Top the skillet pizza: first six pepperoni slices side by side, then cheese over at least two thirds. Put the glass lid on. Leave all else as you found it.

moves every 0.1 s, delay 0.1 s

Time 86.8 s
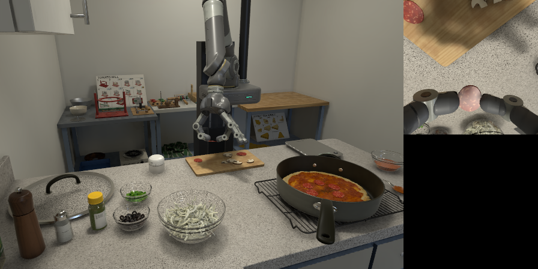C519 R512591496496593462593489465023t500475658i530614666m500521660r470613666e512448581

R510495491492497501500i500505496
R511496491493497501500
R511498490494497501500
R512498488494497500500
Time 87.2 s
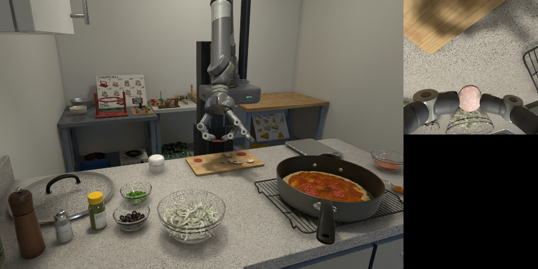C519 R517590491498588452595486470023t500475658i530616665m500521660r470615665e522447579

R512498488494497500500
R511498489494497501500
R511498488494497501500
R517498483495496501500e514504492
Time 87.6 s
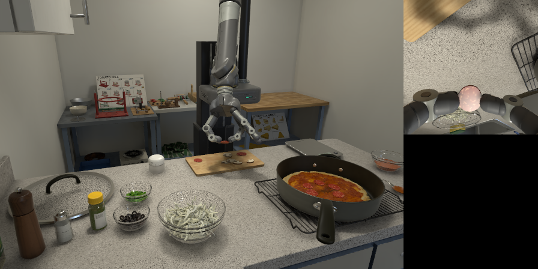C519 R522589486500583444596484476023t500475658i530616664m500521660r470615665e532448577

R531499472495493500500e511508486
R543500462495491500500e512511481
R549500460496489500500e512512480
R551499463497489499500e511513481
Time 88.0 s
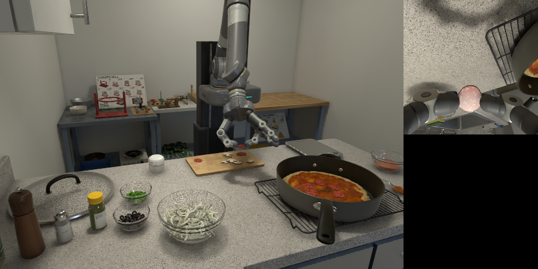C519 R537589473506580440598483488023t500475658i530616664m500521660r470615665e535451572

R552499465497490499500e510513481
R551500467499490500500
R550501470503490501500
R545501473506492501500
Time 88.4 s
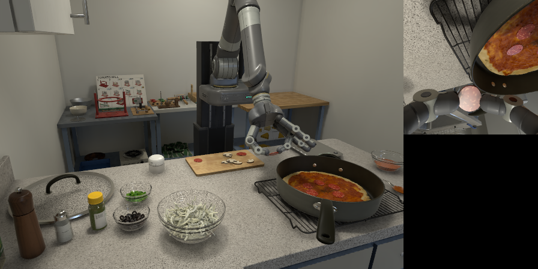C519 R561589458516579441599483504023t500475658i530616664m500521660r470615665e539457563

R538500476510493502500e476521474
R534500480513493503500e484525473
R533501483516494503500e498527473
R530502485517495504500e512530473
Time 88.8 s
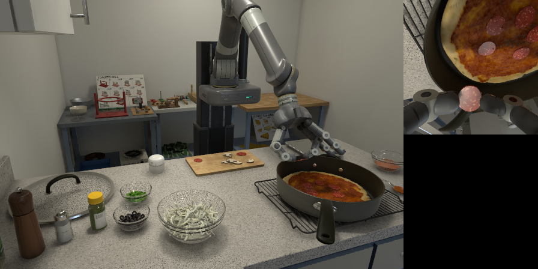C519 R578590449517589457598487511023t500475658i530616664m500521660r470615665e532467551

R529504487517495504500e520535473
R525506489516496504500
R520507491514497504500
R518508492513497504500
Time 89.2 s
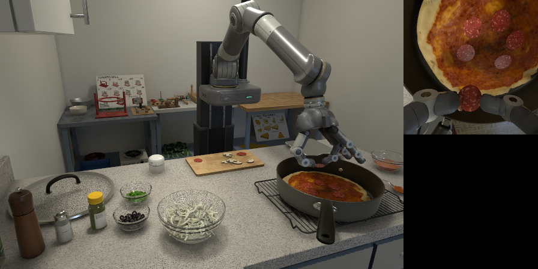C519 R591592444512598484598491516023t500475658i530616664m500521660r470615665e543487537

R516511493511497503500
R514516493508498503500
R512518494507498502500
R511522496506498501500
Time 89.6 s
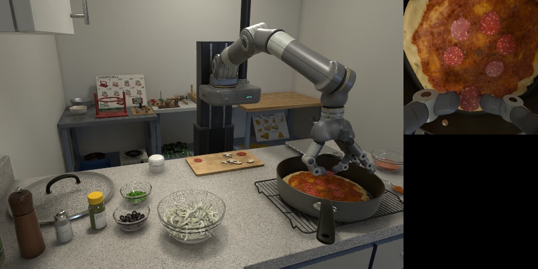C519 R598599442508600499598492519023t500475658i530616664m500521660r470615665e553507530

R505531498
R501535499
R499529500
R500522500m500499500r500501499
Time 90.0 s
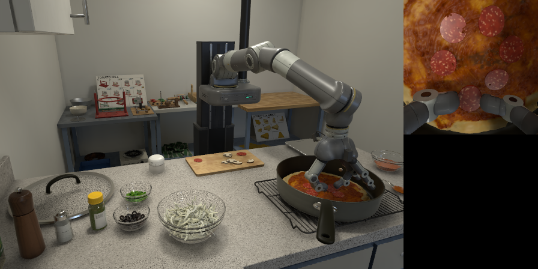C519 R599611441507600502598493519023t500475658i530616664m500521660r470615665e556518528

R500516499
R500510499
hold
Rm500497499
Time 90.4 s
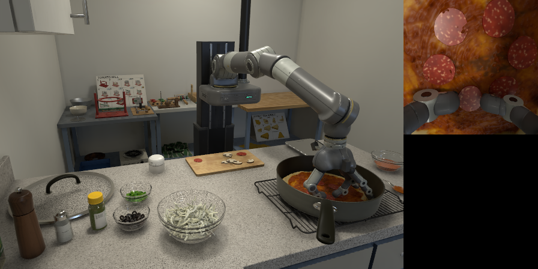C519 R599617441507600502598493519023t500475658i530616664m500521660r470616664e556523527

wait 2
Ri500504496m500498499
Rt500498500i500505496m500502500r500504497
Rt500495501m500507500r500507494
Rt500493500m500508500r500508493
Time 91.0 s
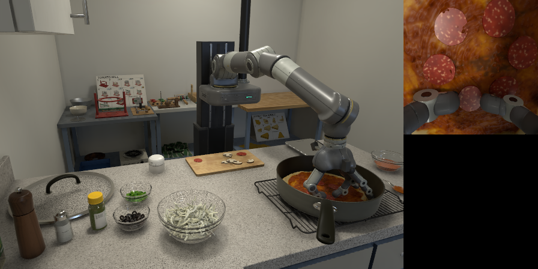C519 R599617441507600502598493519023t500475658i530616664m500521660r470616664e556523527

Ri500505496
Rt500495500i500504496
R499501500t500496500
Ri500504496
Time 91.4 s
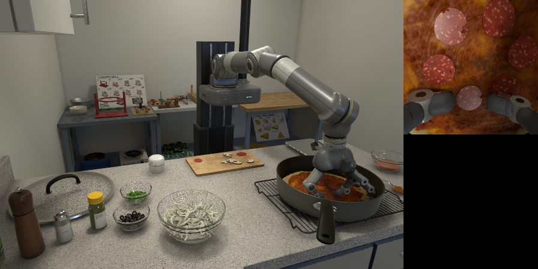C519 R599617441507600502598493519037t500468657i530621660m500529660r470624657e556523527

Ri500503497
hold
R500495500t500499501
R500485500i500503497
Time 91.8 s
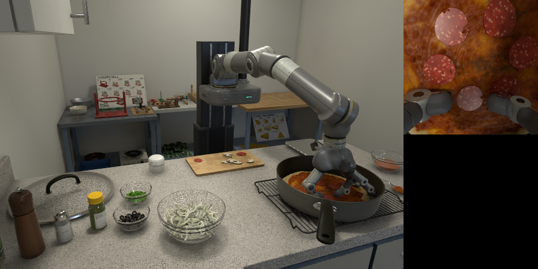C519 R599617441507600502598493519039t500467657i530620661m500529660r470624657e556522528

R500472500t500501501
R500460500t500502500i500503497
R496457499499503500500i500503497
R486463498497510499500i500506494
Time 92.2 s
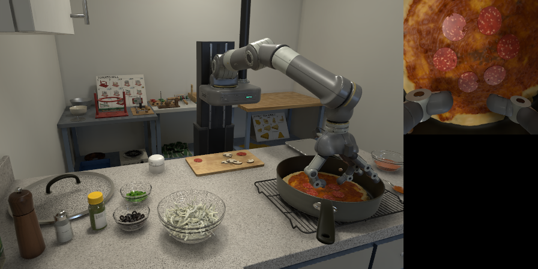C519 R599603441507600501598493519038t500467658i530618663m500529660r470624657e555516529

R478470496495516497500
R474474495494519495500
R475479495494519496500
R479483496494516497500
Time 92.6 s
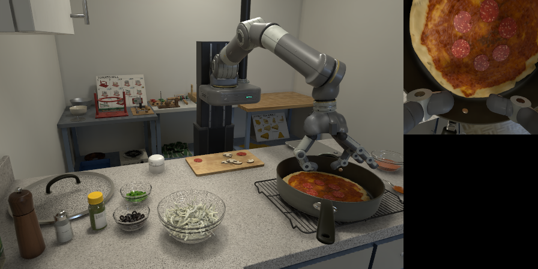C519 R588590438511599489599488491038t500468658i530619662m500529660r470624657e545494534

R484486496495512497500
R488490497497509498500
R492494498498506499500
R497498499
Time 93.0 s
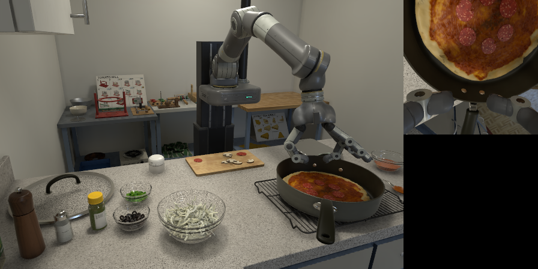C519 R583585436513597482596483477038t500468658i530619662m500529660r470624657e541486537

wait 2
Rm500501500
Rt500495506i500502498m500506505r500496503
Rt500479517i500492506m500524516r500486511
Rt500459520i500480512m500545519r500475517
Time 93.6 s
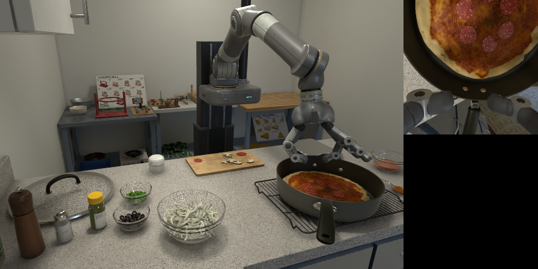C519 R582585436513597481596483477040t500467659i530618662m500531661r470624658e541486537

Rt500450512i500481511m500550511r500472517
Rt500460503i500488506m500532503r500479512
hold
Rt500489497m500507498r500495502
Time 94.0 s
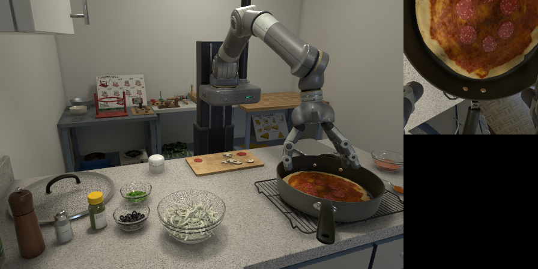C519 R582585436512597481596483477148t500414678i530591680m500585679r470594677e541486537

Rm500505499
R500500500500501500500t500501499i500497498m500499499r500496500
R498500498500504500500t500511500i500489498m500489500r500488500
R495500496500507499500t500512500
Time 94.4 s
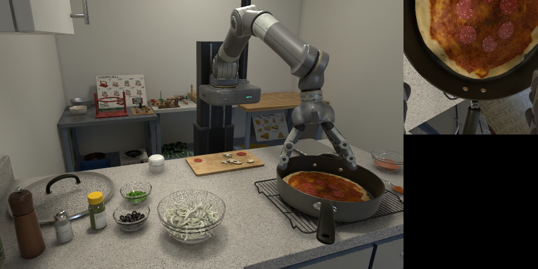C519 R582585436512597481596483476152t500410676i530587681m500587679r470588678e541486537

R492500494499512499500t500511499m500490499r500490499
R489501493499517499500t500508499i500492498m500490499r500490499
R487500492499520499500t500507499i500490499m500489499r500489499
R485500490498521499500t500506500i500489500m500488500r500488500
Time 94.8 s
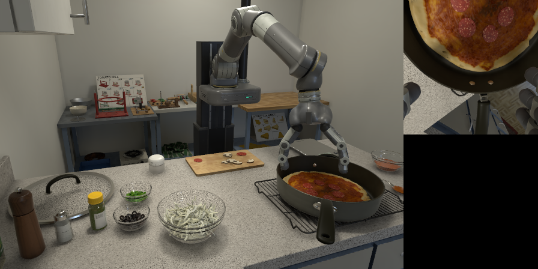C519 R579585434510597479590482460128t500422676i530576679m500574678r470574678e542486537

R484500489498522498500t500507500i500488500m500487500r500487500
R484500490497523498500t500507500i500488500m500487500r500487500
R484500490497523498500t500508500i500489500m500487500r500487500
R485499490497523498500t500509500i500488500m500487500r500487500
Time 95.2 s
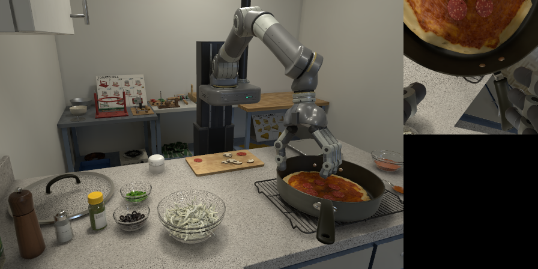C519 R572585429504596473570478432105t500430676i530561678m500558678r470559678e544486537

R484499491497523497500t500510500i500488500m500488500r500487500
R484499491496522497500t500510500i500488500m500488500r500488500
R483499491496522497500t500511500i500488500m500488500r500488500
R484500491496522497500t500511500i500488500m500488500r500488500
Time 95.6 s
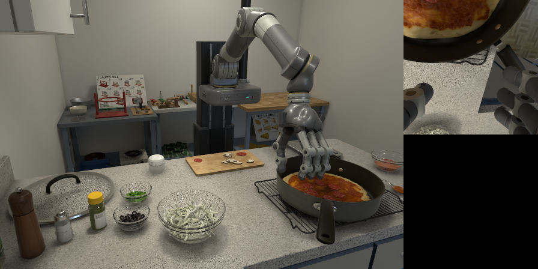C519 R565585424498595468541472413080t500440676i530547678m500543678r470544678e546487537

R484500491495522497500t500510500i500488500m500495500r500495500
R483501492495522497500t500512500i500495500m500495500r500495500
R483501493495522496500t500512500i500495500
R483500492494522496500t500512500
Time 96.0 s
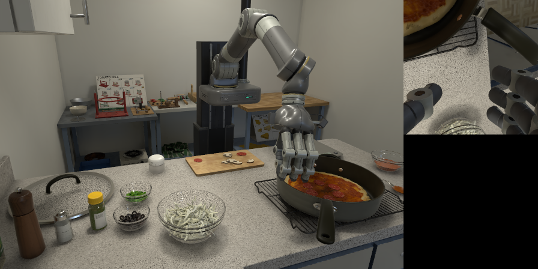C519 R557585420492593464507465407059t500452676i530534678m500534678r470534678e549488537

R483500492494522496500t500503500i500499500m500500501r500500501
R483500493494521496500t500501499i500498499m500499500r500498500
R483500493494521495500t500503500i500499500m500499500r500499500
R483500493493522495500t500505500m500499500
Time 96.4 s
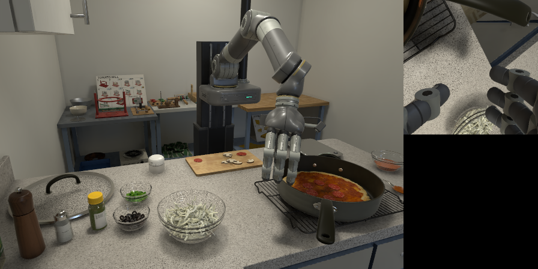C519 R549585416484590460470457415048t500460676i530532678m500532678r470532678e551490537

R483500493493522496500e504505499
R484500494493521495500t500501500
R482501494492521495500t500501500i500499500m500499500r500499500
R482502495492521495500t500502500i500501500m500501500r500501500
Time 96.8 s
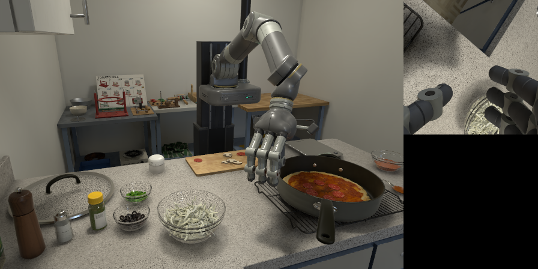C519 R541585413478587457440453435044t500464676i530531678m500531678r470531678e553493536

R483503495491521495500i500501500
R483504494491521495500t500502500m500501500
R483506495491520495500
R482508495490520495500
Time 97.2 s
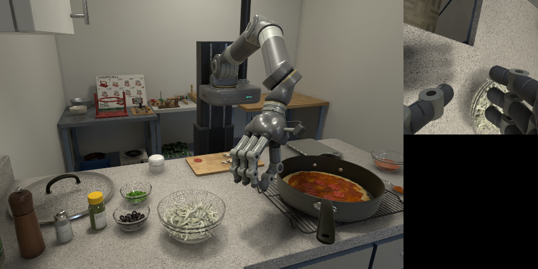C519 R533587410470584454419452465043t500466676i530532678m500532678r470532678e556497535

R482510496490520494500
R483511496490519494500i500499500r500499500
R484510497491517495500
R487510498492514496500
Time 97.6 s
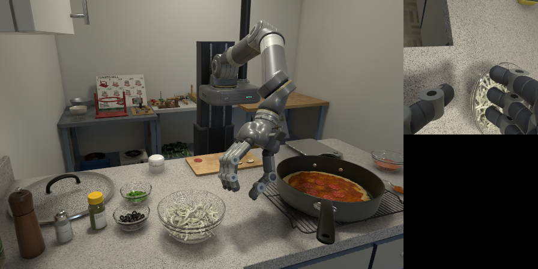C519 R525591408464580452409458498042t500466676i530532678m500532678r470532678e559503533

R491508498494511497500
R494506499496507498500
R497503499498504500500
hold
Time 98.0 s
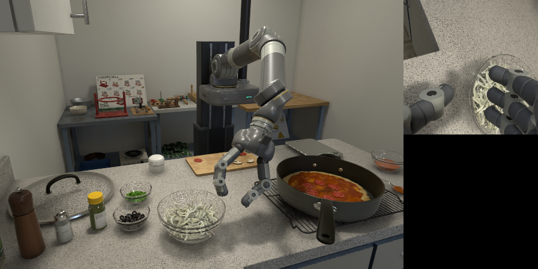C519 R521594407461578451408463514042t500466676i530531678m500532678r470531678e560506533

R500499500500500500500
hold
R499500500
R497508499
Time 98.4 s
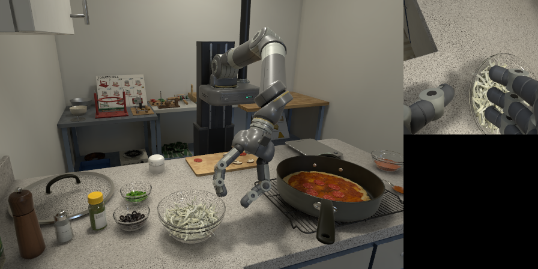C519 R521594407460578452409462515042t500466676i530531678m500532678r470531678e560507533

R494516498
R492521498
R492522499
R492522500
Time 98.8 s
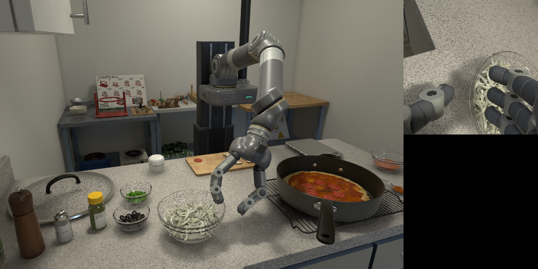C519 R518601406460578452409462515042t500466676i530531678m500532678r470531678e559512530

R492521501
R492518502
R494515502
R497509501
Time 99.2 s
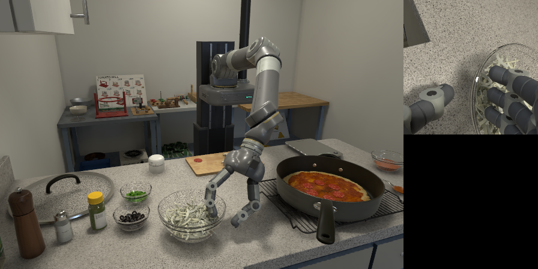C519 R515610407460578452409462515042t500466676i530531678m500532678r470531678e557516529

Rr500501500
hold
hold
hold
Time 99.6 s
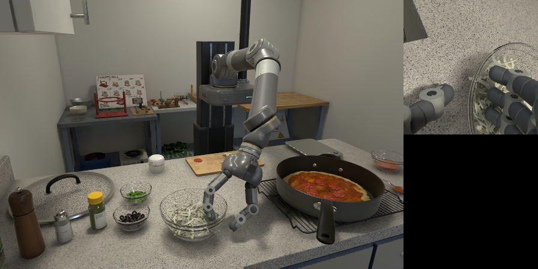C519 R514611407460578452409462515042t500466676i530531678m500532678r470531678e557517529

hold
hold
hold
Rt500503500i500497500m500497500r500498500
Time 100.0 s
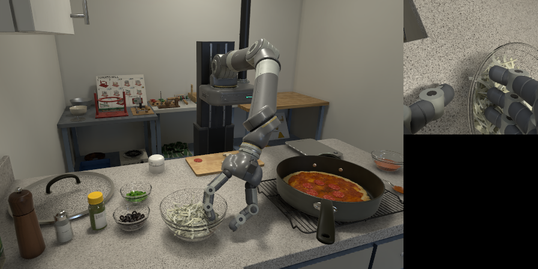C519 R514611407460578452409462515042t500466676i530531678m500532678r470531678e557517529

Rt500505500i500495500m500495500r500495500
Rt500505500i500495500m500495500
Rt500505500i500495500m500495500r500495500
R500500500t500505500i500495500m500494500r500495500
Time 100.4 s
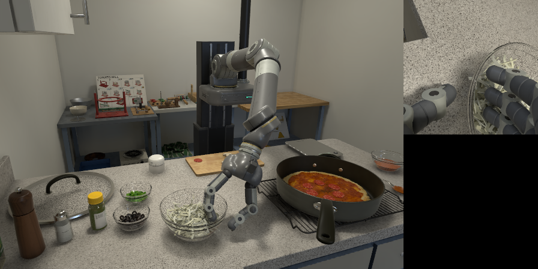C519 R514611407460578452409462515035t500470676i530527678m500528678r470529678e557517529

Rt500505500i500495500m500494500r500495500
Rt500505500i500495500m500494500r500495500
Rt500505500i500495500m500493499r500494500
Rt500505500i500495500m500492499r500494500
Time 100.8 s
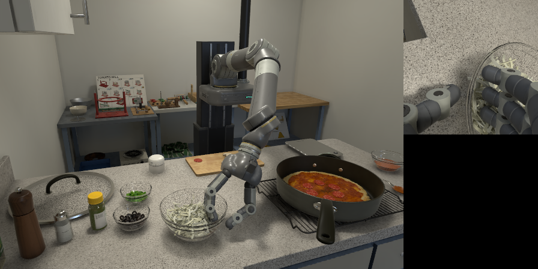C519 R514611407460578452409462515025t500476676i530521678m500525679r470524678e557517529

Rt500505500i500495500m500493499r500494500
Rt500505500i500499500m500494500r500493500
Rt500505500m500494500r500493499
Rt500505500i500501499m500494500r500493499
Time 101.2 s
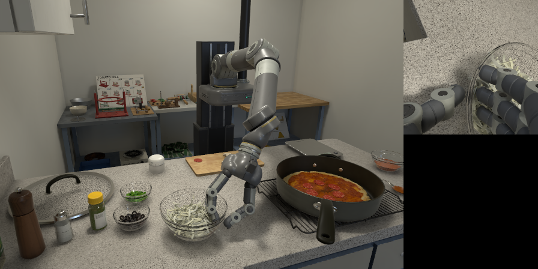C519 R514611407460578452409462515011t500481676i530519679m500516678r470519679e557517529

Rt500505500m500494500r500492499
Rt500505500m500494500
Rt500499500m500494500r500492499
Rt500499500m500499499r500492499
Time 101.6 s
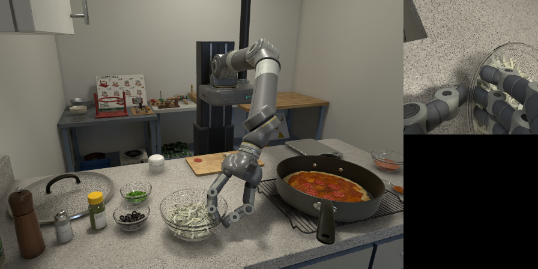C519 R514611407460578452409462515002t500485676i530520678m500510679r470515679e557517529

Rt500505498i500499500m500496498r500495498
Rt500517493i500493498m500491496r500490495
Rt500527486i500487495m500485493r500485492
Rt500530483i500485494m500482492r500482492
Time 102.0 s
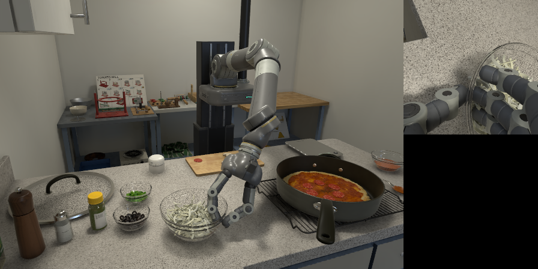C519 R514611407460578452409462515000t500487676i530518677m500509678r470513679e557517529

R500497501500500503500
R501492501500500507500
R503489501500500510500
R505488501499500511500
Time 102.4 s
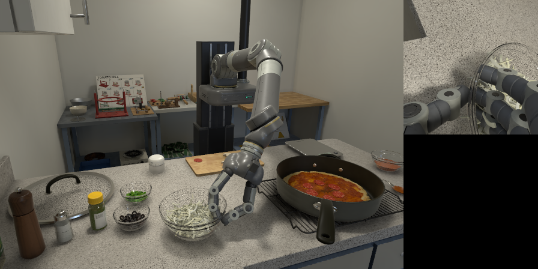C519 R514609407454575452411456515000t500488675i530518678m500509678r470510678e562519530

R506485501499499512500
R505484501500499513500
R504484501500500512500
R504485501499500510500
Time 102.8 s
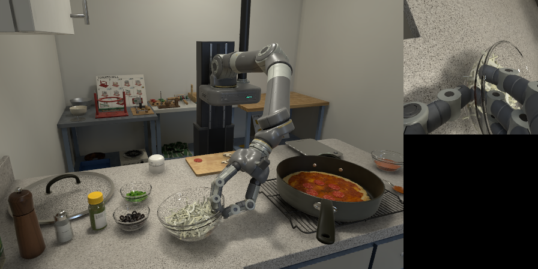C519 R515605408443567452420442515000t500489674i530520678m500510679r470511678e570523533

R502489502499500507500
hold
hold
hold
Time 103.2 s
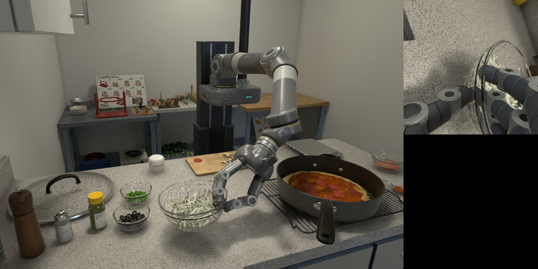C519 R516602408439562451424437515000t500489674i530520678m500510679r470511678e572524534

hold
hold
hold
hold
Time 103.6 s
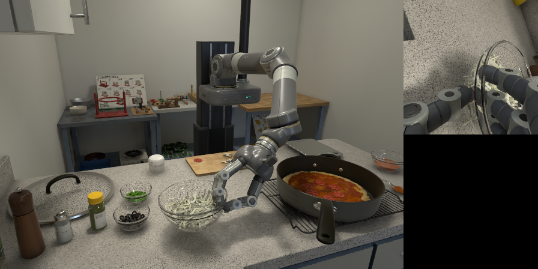C519 R516602408439562451424437515000t500489674i530520678m500510679r470511678e572524534

hold
R501498501
hold
hold
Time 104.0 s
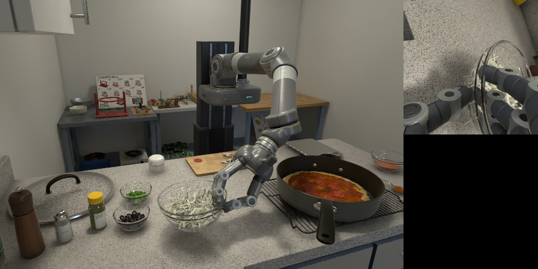C519 R516602408439562451424437515000t500489674i530520678m500510679r470511678e572524534

hold
hold
hold
hold
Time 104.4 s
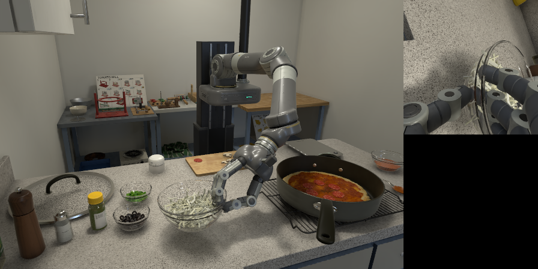C519 R516601408439562451424437515000t500489674i530520678m500510679r470511679e572524534

hold
hold
hold
hold
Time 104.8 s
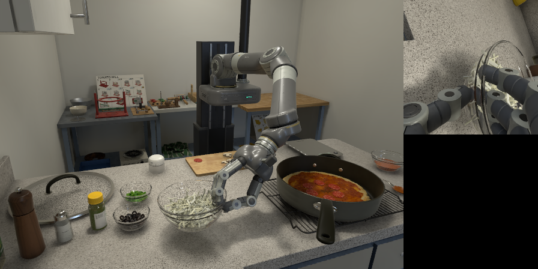C519 R516601408439562451424437515000t500489674i530520678m500510679r470511679e572524534

hold
hold
hold
hold
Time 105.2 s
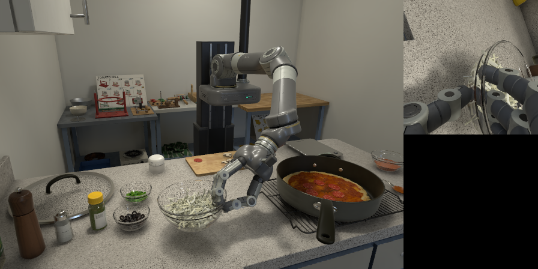C519 R516601408439562451424437515000t500489674i530520678m500510679r470511679e572524534

hold
hold
hold
hold
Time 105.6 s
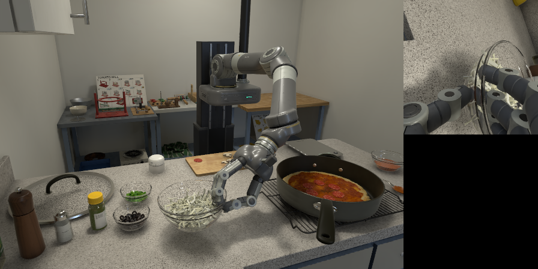C519 R516601408439562451424437515000t500489674i530520678m500510679r470511679e572524534

hold
hold
hold
hold
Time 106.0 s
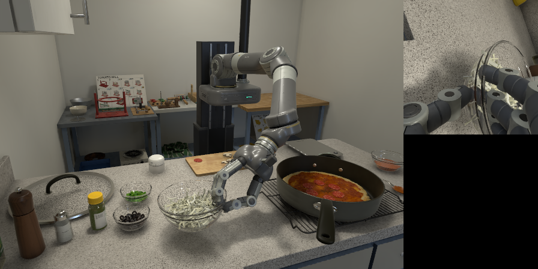C519 R516601408439562451424437515000t500489674i530520678m500510679r470511679e572524534

hold
hold
hold
hold
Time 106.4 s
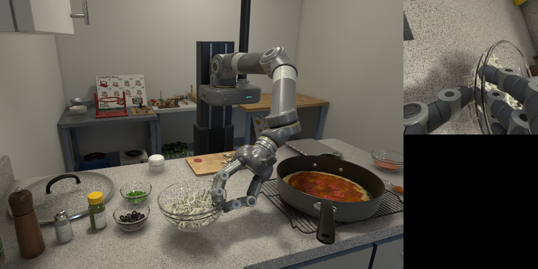C519 R516602408439562451424437515000t500489674i530520678m500510679r470511679e572524534

hold
hold
hold
hold
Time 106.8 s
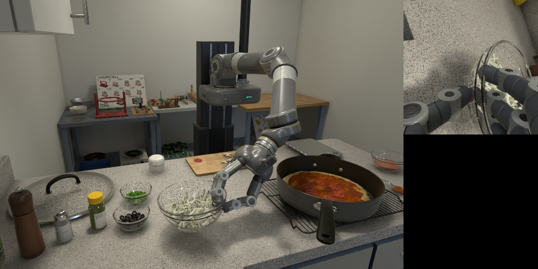C519 R516602408439562451424437515000t500489674i530520678m500510679r470511679e572524534

hold
hold
hold
hold
